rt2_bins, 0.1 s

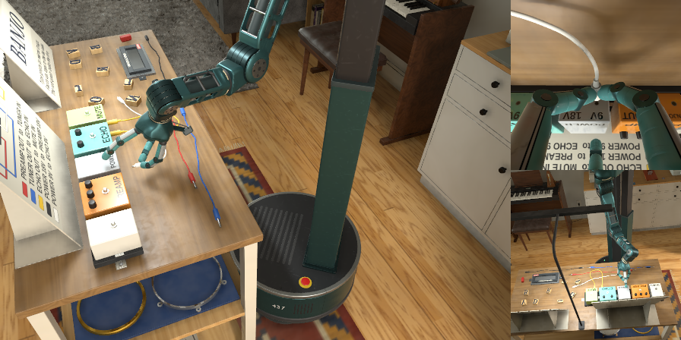R 387 357 876, 37 28 -89, -18 96 23, 59, tips 0 -8 148, 10 6 150, -81 47 148. Base. Camera -136 1138 1668, 19 -71 -68, -96 -26 1

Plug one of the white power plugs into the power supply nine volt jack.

0 128 128 127 128 128 128 129 128 128 128 128 128 128 128 128 128 128 128 128
